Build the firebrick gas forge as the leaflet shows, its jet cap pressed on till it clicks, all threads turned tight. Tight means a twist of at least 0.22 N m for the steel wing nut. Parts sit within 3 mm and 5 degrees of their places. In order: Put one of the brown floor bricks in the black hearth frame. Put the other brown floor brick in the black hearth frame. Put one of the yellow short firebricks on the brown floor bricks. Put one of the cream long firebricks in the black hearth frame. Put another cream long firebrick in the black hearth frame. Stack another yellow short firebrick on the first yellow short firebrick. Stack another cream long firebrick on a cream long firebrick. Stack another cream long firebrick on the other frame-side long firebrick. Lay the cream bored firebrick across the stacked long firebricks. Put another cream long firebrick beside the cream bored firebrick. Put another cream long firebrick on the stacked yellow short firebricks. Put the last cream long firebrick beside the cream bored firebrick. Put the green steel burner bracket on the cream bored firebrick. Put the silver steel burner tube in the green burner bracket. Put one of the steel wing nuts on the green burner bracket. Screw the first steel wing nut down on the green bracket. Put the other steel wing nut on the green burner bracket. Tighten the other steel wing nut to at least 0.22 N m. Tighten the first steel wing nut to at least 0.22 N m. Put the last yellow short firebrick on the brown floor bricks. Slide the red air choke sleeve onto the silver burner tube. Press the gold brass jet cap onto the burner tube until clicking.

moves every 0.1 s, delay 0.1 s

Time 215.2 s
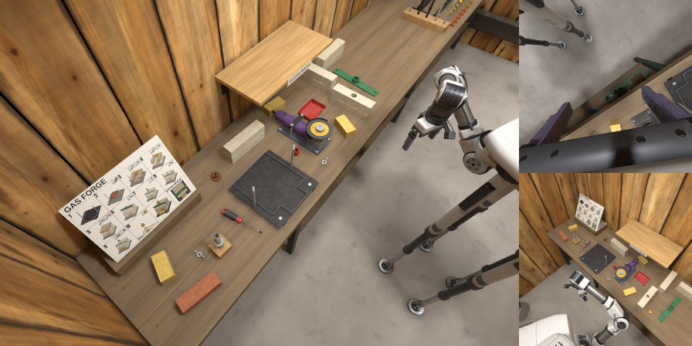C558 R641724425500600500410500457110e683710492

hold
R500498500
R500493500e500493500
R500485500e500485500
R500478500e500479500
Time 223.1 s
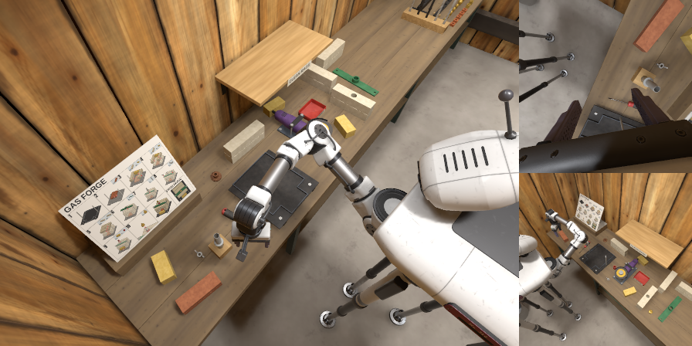C558 R486737329500600500400500502080e534694404

B501537513
B501535513
B501533512
B501531511
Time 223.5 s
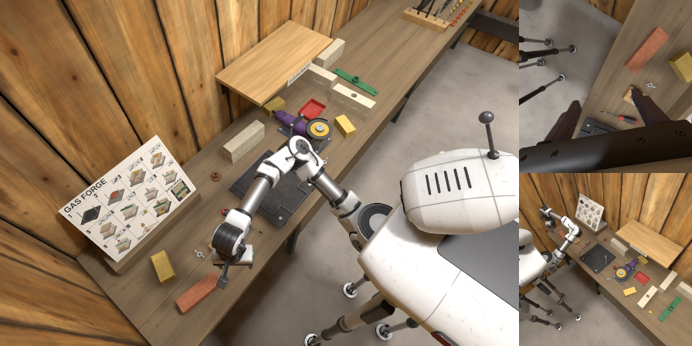C558 R474737312500600500400500498080e520694389

B501529510
R500500500500500501500 B501527510
B501525509
B501522508
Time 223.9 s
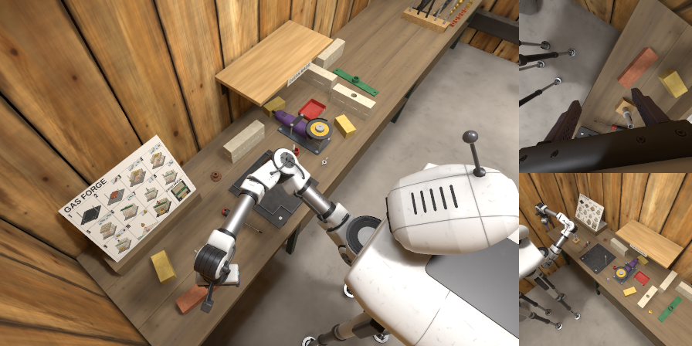C558 R466737299500600500400500496080e509694377

B501520507
B501518506
B501515506
B501513505
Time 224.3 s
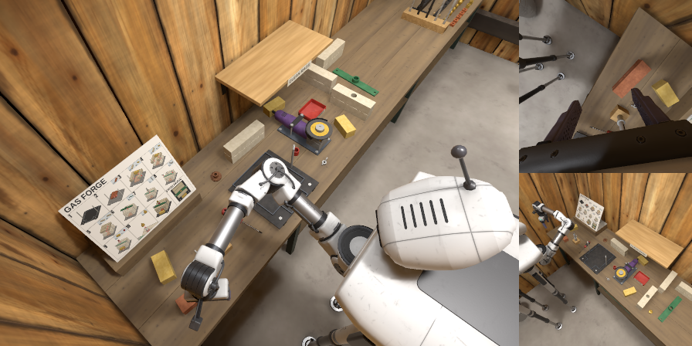C558 R460737290500600500400500494080e502694370

B500510504
B500507502
B500505502
hold
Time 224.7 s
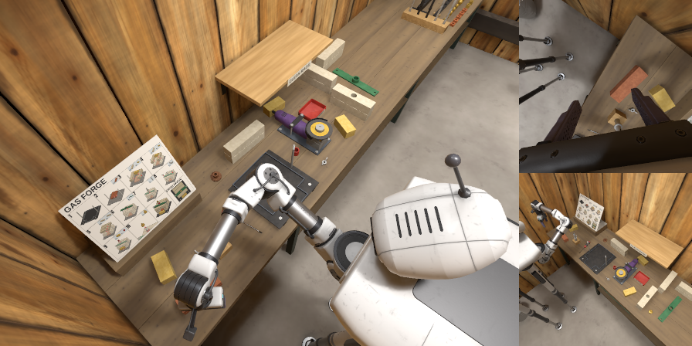C558 R458737287500600500400500493080e499694366

hold
hold
R494510505500504500500
R486522509500509500500
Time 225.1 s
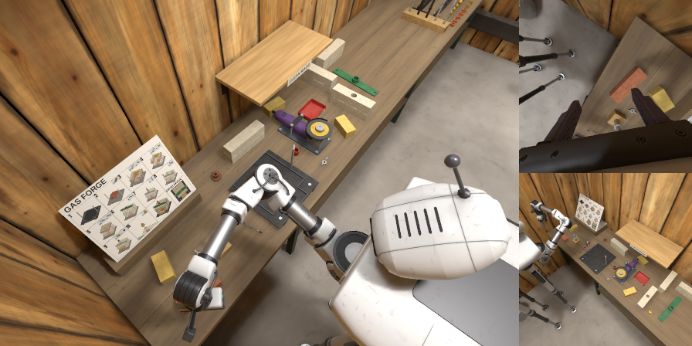C558 R457738287500600500400500495080e499695366

R482529513500514500500
R481530514500517500500
R482530513500518500500e494523507
R482529512500518500500e492527507
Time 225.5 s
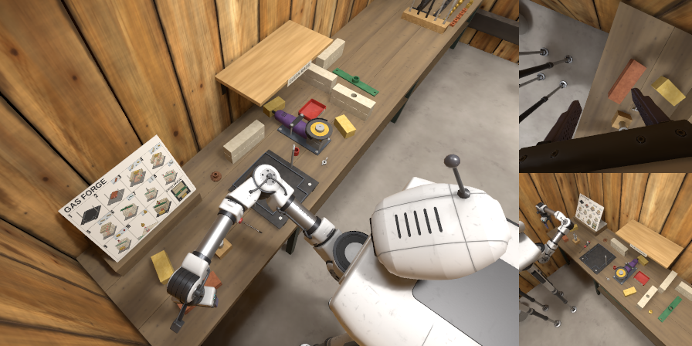C558 R449751293500600500402500518080e497701369

R482529512500518500500e495520505
R483528512500519501500e498512504
R484527512500519501500
R484527512500518500500
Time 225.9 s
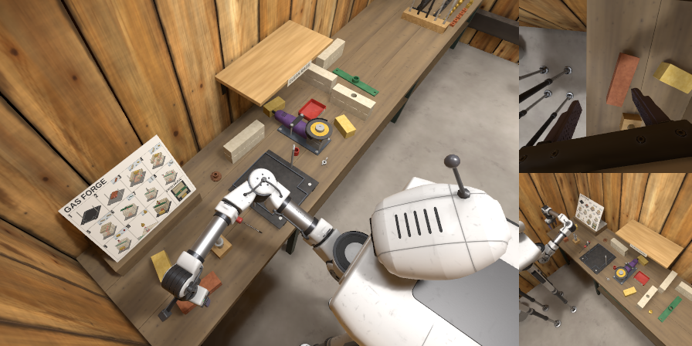C558 R441763298500600500410500544080e495708371

R484529511500518500500
R485529511500518500500
R487528511500517500500
R490528510500516500500
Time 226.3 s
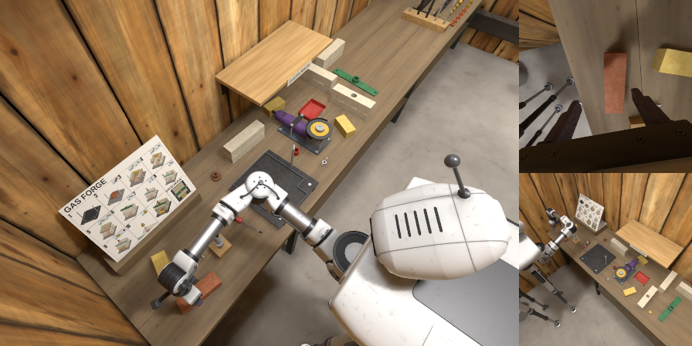C558 R435775303500600499425500566080e494713371

R493525508500513501500
R497522506500510501500
R499513504
R500504501
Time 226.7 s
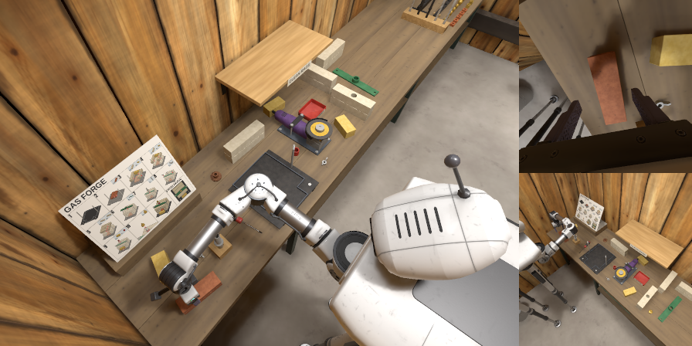C558 R433784305499600500436500577080e494717372

R500500500500500500500
hold
R501502501
R505513505
R509525509
R509532510501500499500
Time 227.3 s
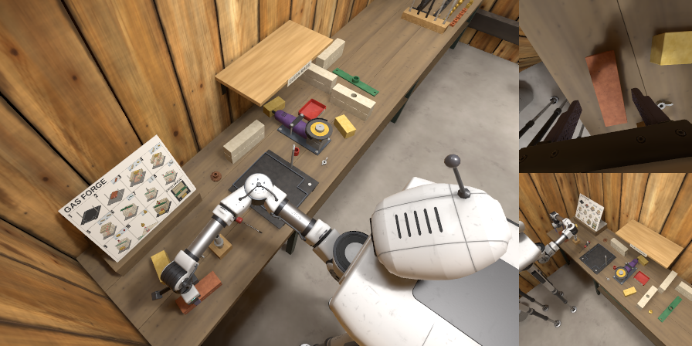C558 R434788307499600500436500577080e495719374

R506533507
R504529503
R501522502
R500511501
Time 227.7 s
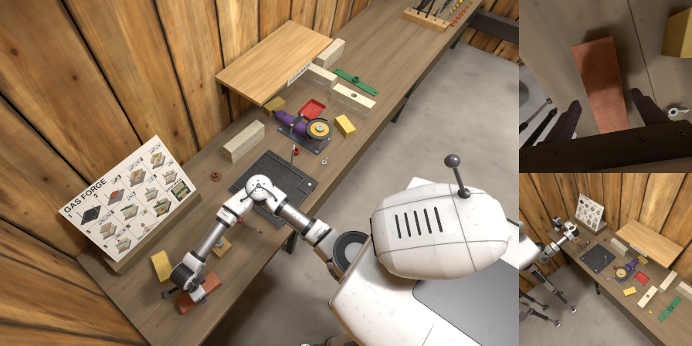C558 R437801309500600501436500577080e495725375

R500504500
hold
R500500500500500500463
R500499500
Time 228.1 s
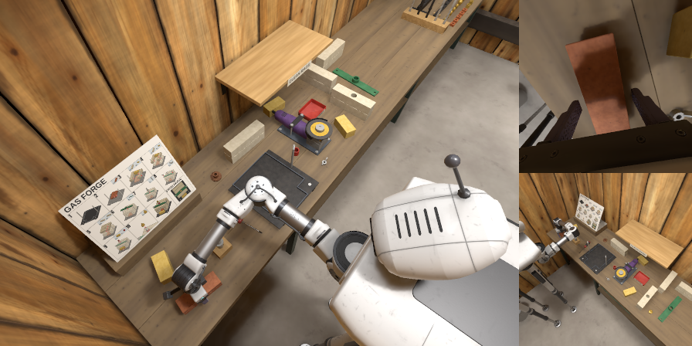C558 R437803310500600501436500577080e495725375

hold
hold
hold
hold
hold
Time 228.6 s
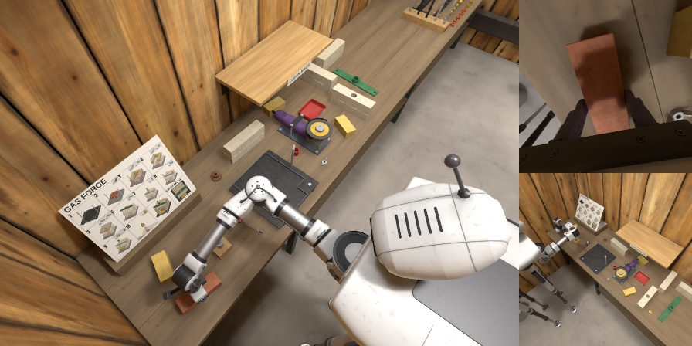C558 R437803310500600501436500577056e495725375

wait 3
R500492500
R502484501499501500500
R512479507499505498500
R526478514498510496500
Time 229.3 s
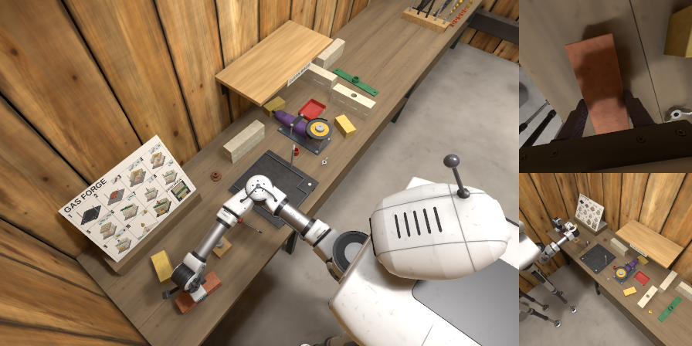C558 R437799310501600500437500578056e497723377

R537480521498513496500
R543484526499514495500
R546487528499513495500
R546488529499513495500
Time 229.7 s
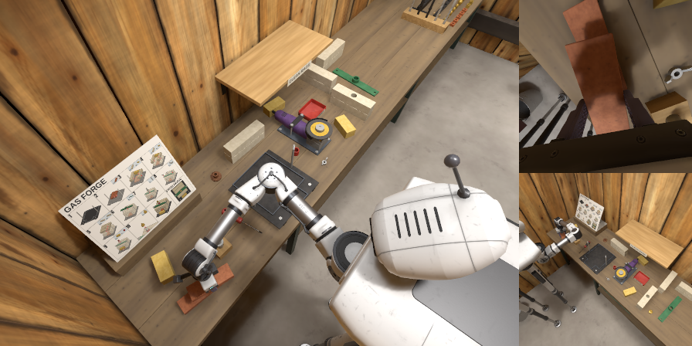C558 R453792320507600497453506588056e511717389

R545489531499513495500
R544489532500513495500
R544490534500513496500
R543491535501513496500
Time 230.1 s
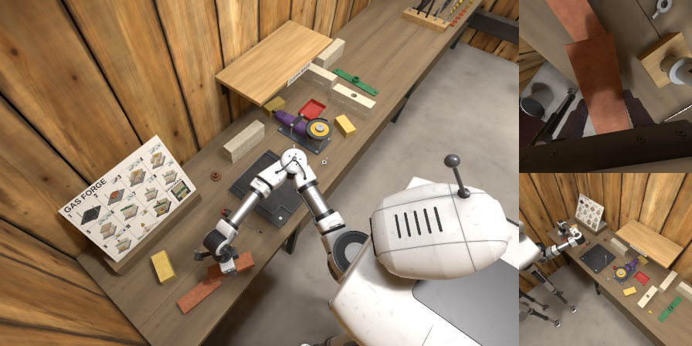C558 R472788333512599494471509595056e532713399

R541492536501512496500e555496514
R540492537501512497500e556496509
R539493539501513497500
R538493541502513497500
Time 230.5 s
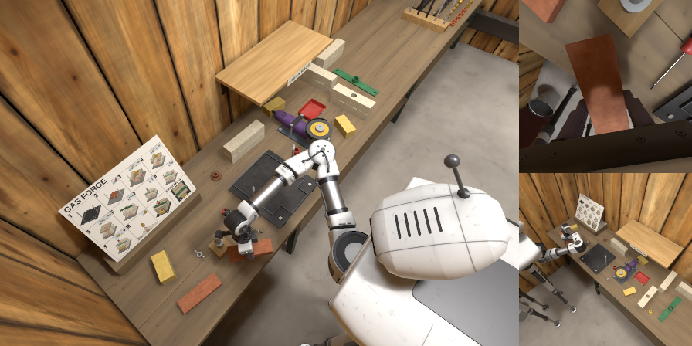C558 R489785349515599493489509599056e557711404

R535494541502513498500
R534495542503513498500
R533495543503513498500
R532496544503513499500
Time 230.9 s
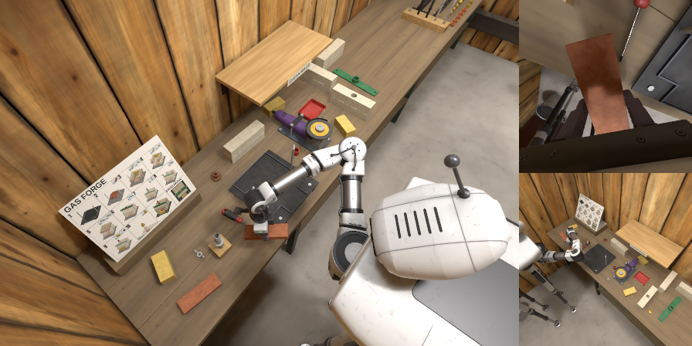C558 R505783367517598493509505599056e580708401

R528498547503514499500
R524500549504514500500
R519502550504513500500
R516503551504513501500
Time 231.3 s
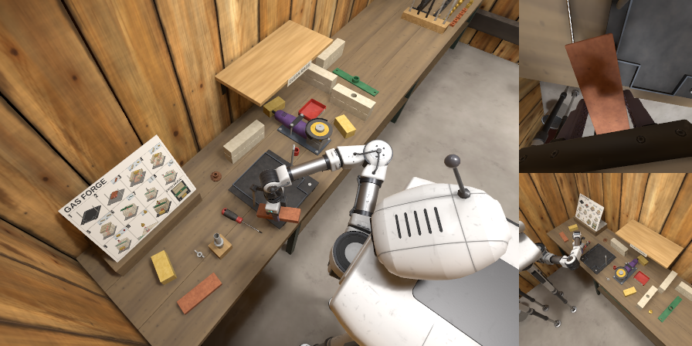C558 R516783387516599494529501596056e596707396

R511505552503513502500
R507508553503513502500
R501512553504513503500
R495515552504513504500
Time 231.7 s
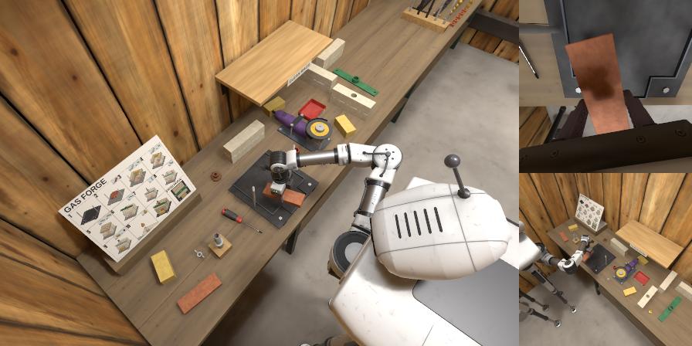C558 R520786410512599496547498588056e600710396

R491517548503511506500
R489519542503510507500
R490521530503508506500
R492520518502506505500
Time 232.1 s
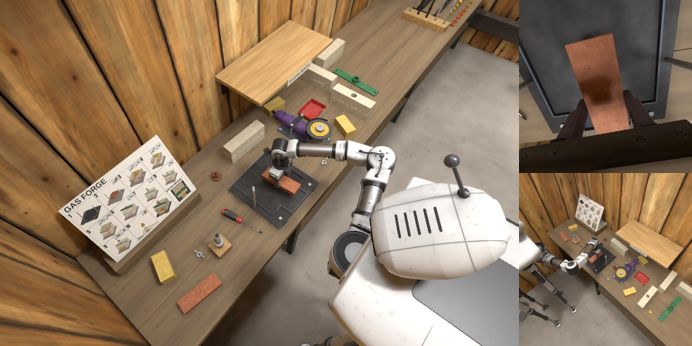C558 R517794429503600498561499579056e597718399

R494511508
R497503502
hold
hold
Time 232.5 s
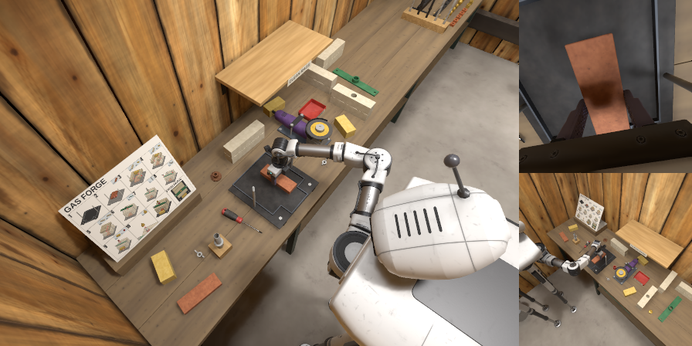C558 R515799432500600500564500577056e597721399

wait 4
R500498500
hold
hold
R499500502501501500500
R499503503
R499506502
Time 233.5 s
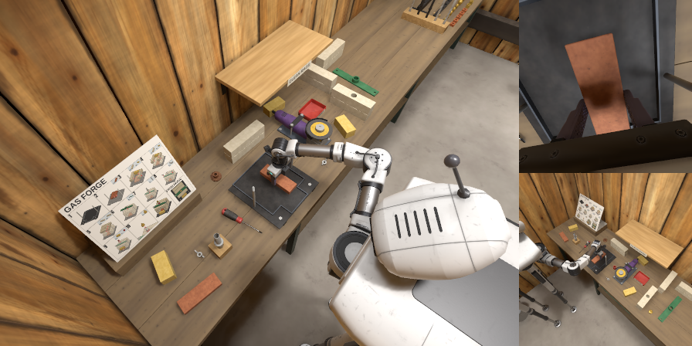C558 R515799433500600500565500576056e596721400

R500508501
R500509500
R500508500
R500504500
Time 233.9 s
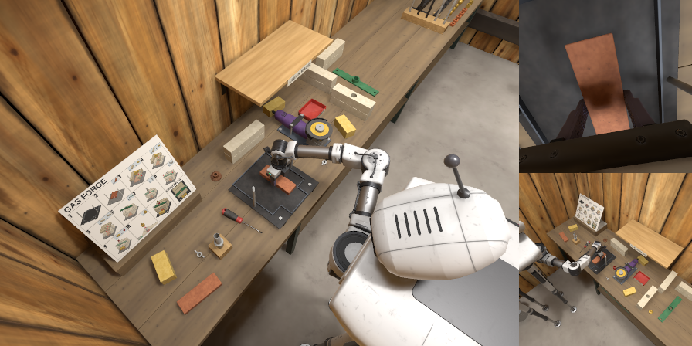C558 R515803433500600500565500576056e596723400

hold
hold
R500500499501500500514
hold
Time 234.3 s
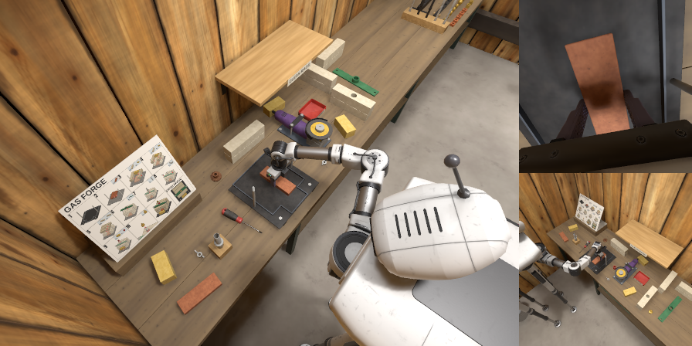C558 R515804433500600501565499576056e596723400

hold
R500500500500500500500
hold
hold
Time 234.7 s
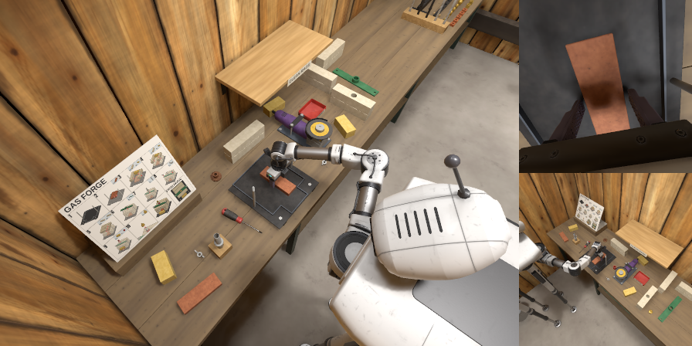C558 R515804433500600501565499576070e596723400

R500498500
R500486500
R500474499500499500500e504490497
R497471489500494502500
R493474478499489504510
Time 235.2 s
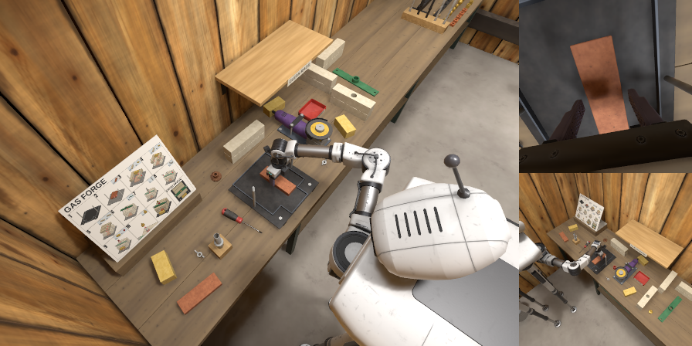C558 R515797432500600501563499577070e597720399

R489477466499487506500
R485479458499486506500
R483481453499485506500
R482483452499485505500
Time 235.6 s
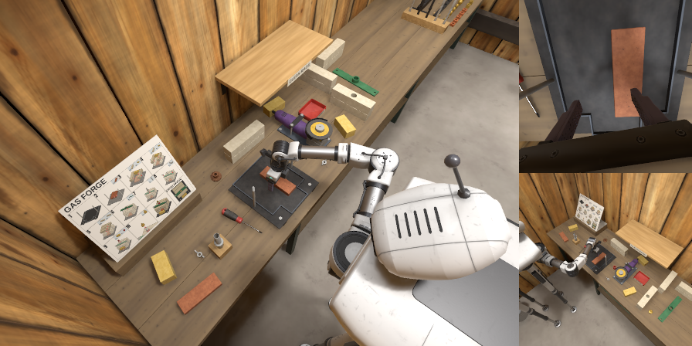C558 R510787417492600499547504588080e602716396

R481485452500486505500
R479487452500487505500
R478489452499487505500
R477490452499487505500
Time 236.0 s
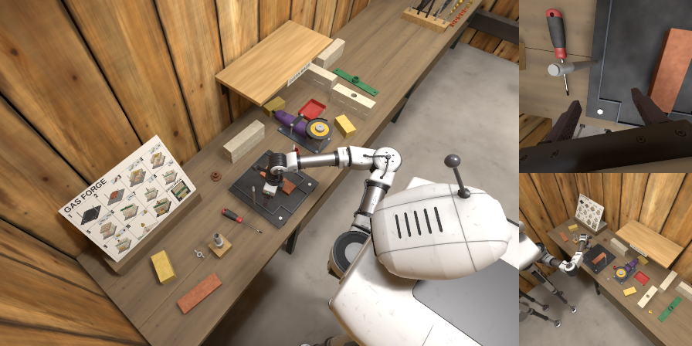C558 R501781396485599497527507596080e599715397

R476491452499487505500
R476493452499487505500
R475496452499487505500
R475498452499487505500
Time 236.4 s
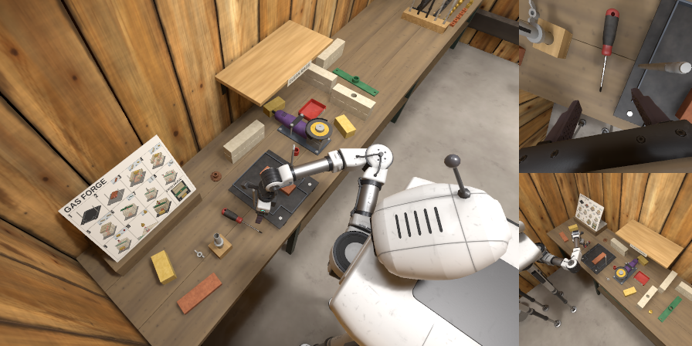C558 R491778375479598493507509599080e590714401

R474500453499487505500
R472501453498487505500
R471502454498487506500e456510508
R470503455499487506500
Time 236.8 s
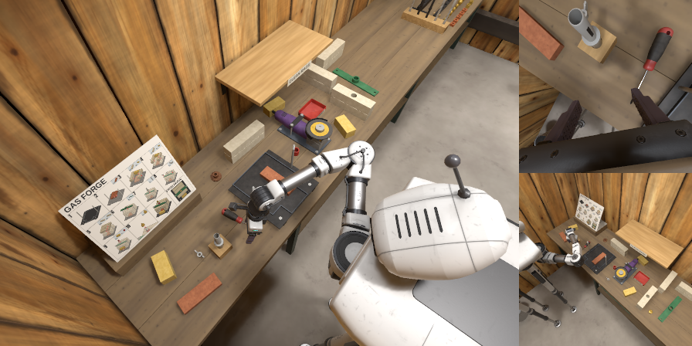C558 R480778355474596486487511599080e573716405

R469504456499486506500
R467505458499486506500
R465506460499486507500
R463507461499486507500
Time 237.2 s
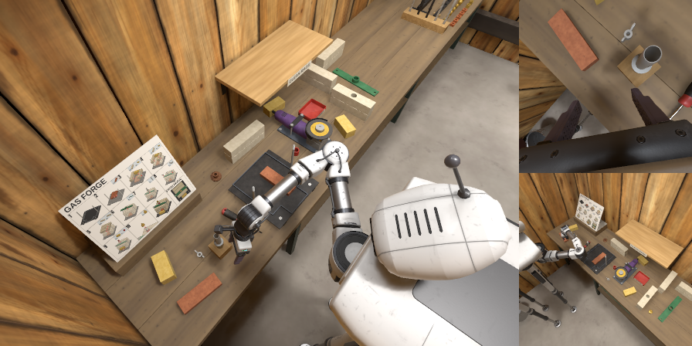C558 R466780336470593480467510594080e551720405

R461509463500486508500
R461511465500487508500
R463514469500487508500
R467516474500488507500
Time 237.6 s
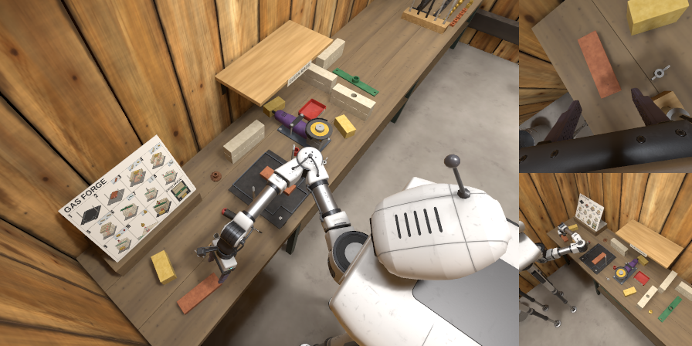C558 R450784320465589472448505585080e531725401

R475518480500490506500
R482517486500493505500
R491510494
R497503499
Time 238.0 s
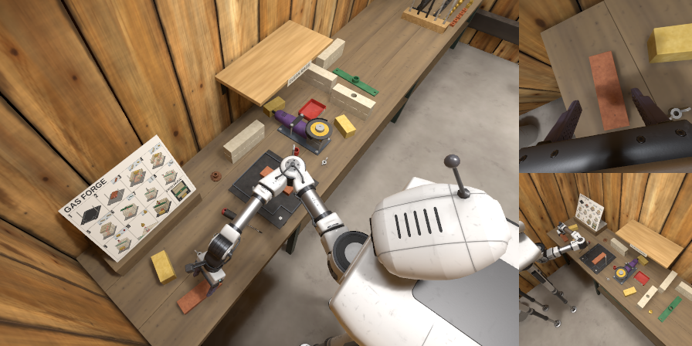C558 R440791312462587468437501577080e523731397

R500500500500500501500
hold
hold
R499513500
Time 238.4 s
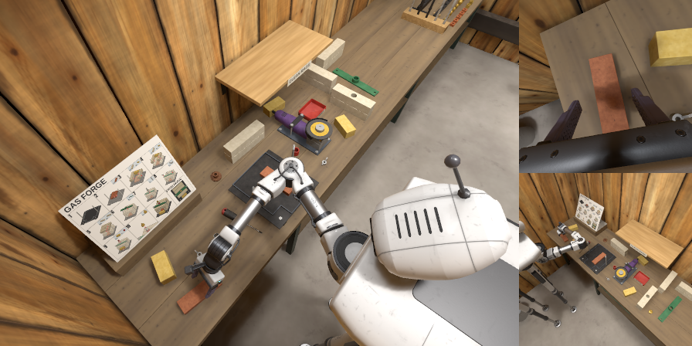C558 R440791312461586468436500577080e523731398

R498527500501499499500
R495533497
R492531495
R492526493
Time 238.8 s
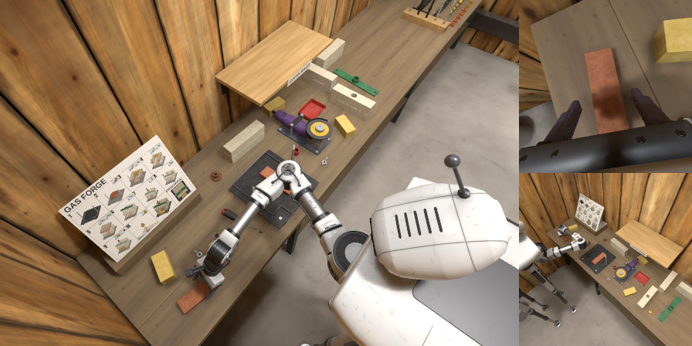C558 R438802312462587468436500577080e520738396

R493518495
R496509497
hold
hold
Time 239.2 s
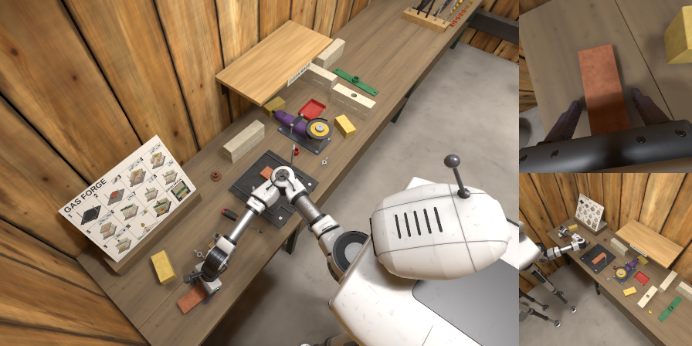C558 R436809310462587468436500577080e518741394

R500500500500500500463
R500500500
hold
hold
hold
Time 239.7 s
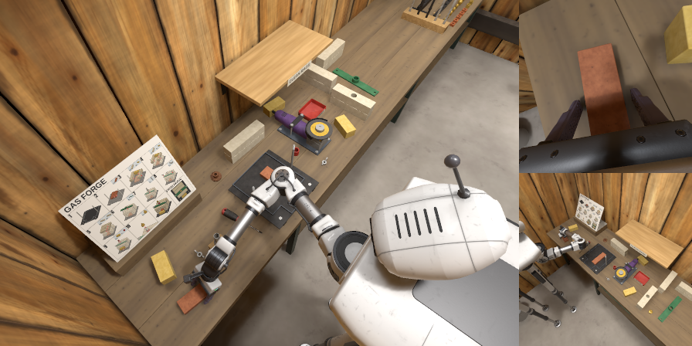C558 R436809310462587468436500577063e518741394

hold
hold
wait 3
R500492500
R502482501
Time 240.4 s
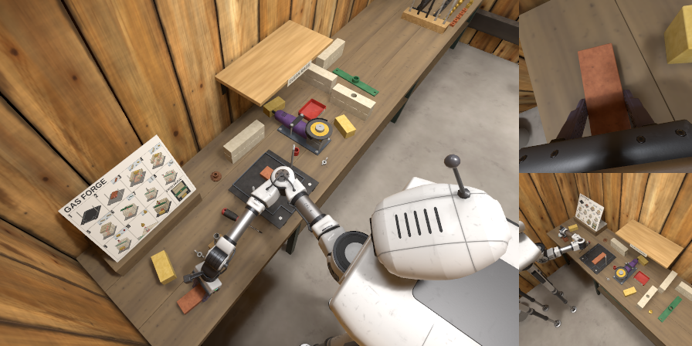C558 R436808310462587468436500577056e518740394

R510469507502501499500
R521461515503503497500
R534462524503504496500
R543468532503505495500
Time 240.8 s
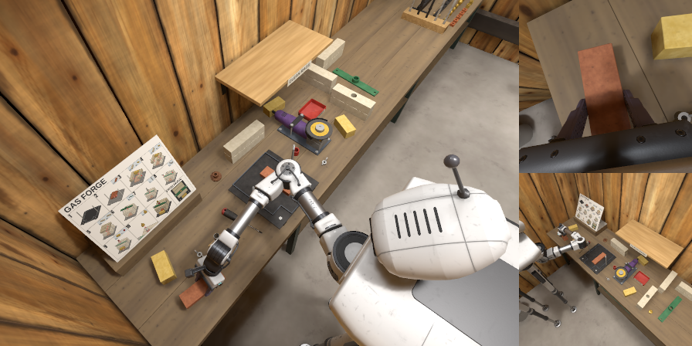C558 R444794316464589473439500579056e525730398

R548476537501506494500
R549481539499507494500
R549486541498508494500
R549489543498508493500
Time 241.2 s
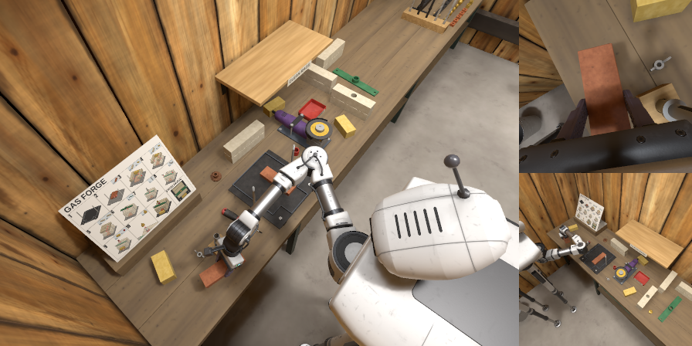C558 R464786332469592476447504585056e550723405

R548492545497509492500
R547493546497511492500
R546496547498513492500
R545498548499515492500
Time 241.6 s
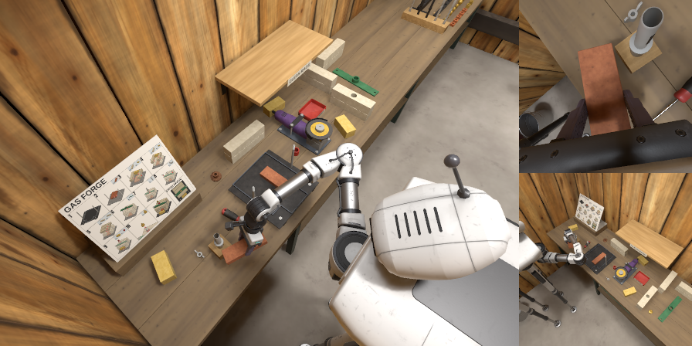C558 R484783352476594477462513592056e579721404

R544500550500517493500
R544502551502519494500
R544504551504521495500
R543505551505523496500
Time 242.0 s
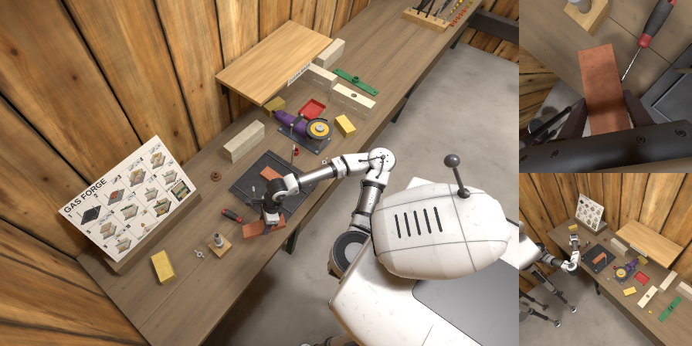C558 R503785373480597485489513599056e603718396

R539506554507526498500e544494472
R533507557509528500500e536497475
R518509559510530504500
R501510559510530508500
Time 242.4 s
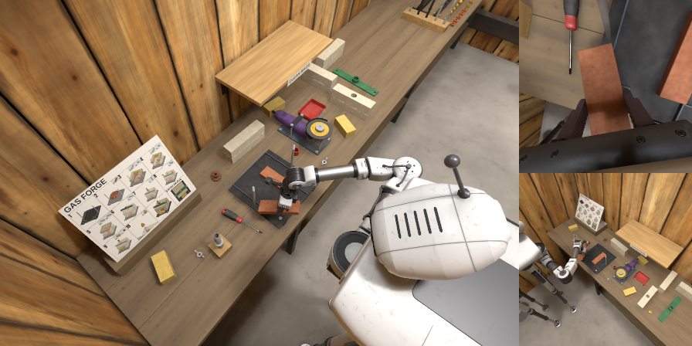C558 R516788397477597506529502596056e618716386

R481512554509528512500
R469513545509524515500
R469515533508517514500
R477516522506511511500
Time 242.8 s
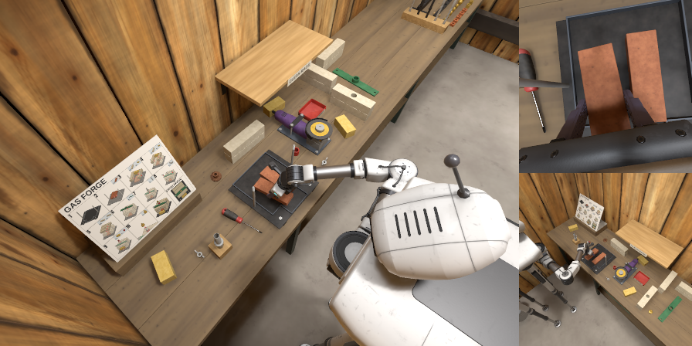C558 R506794416465590527560499580056e615725390

R487510511504506506500
hold
hold
R500498500500500501500
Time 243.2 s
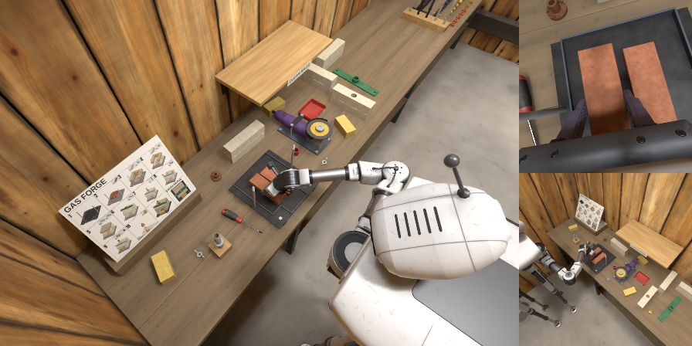C558 R503797419462587532564500576056e613729392

hold
R500499500
R500501501
R500505502501499499500
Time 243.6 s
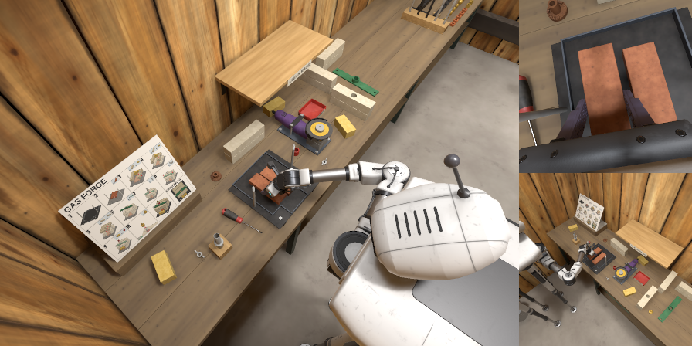C558 R503797419461587532564501576056e613730392

R500510501
R500514500
R500513500
R501509500
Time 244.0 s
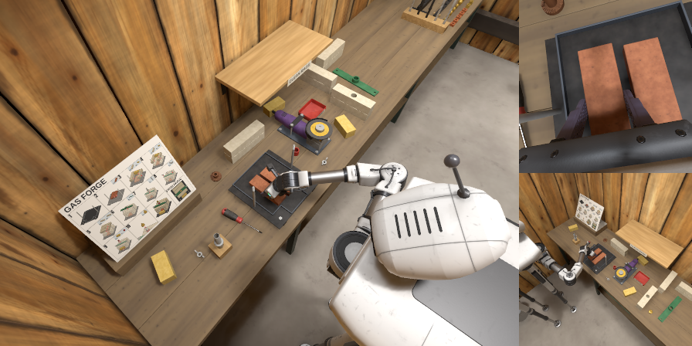C558 R502803420462587532564499577056e612733392

R501504499
hold
hold
R500501500500500500510
R500501500500500500508
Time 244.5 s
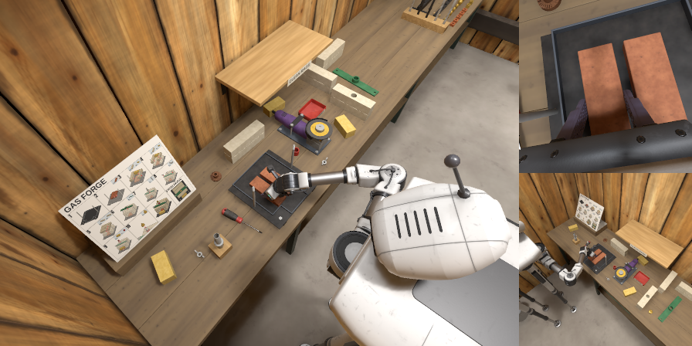C558 R503804420462587532564499577056e613734392

hold
hold
R500499500
R499497500503500498500
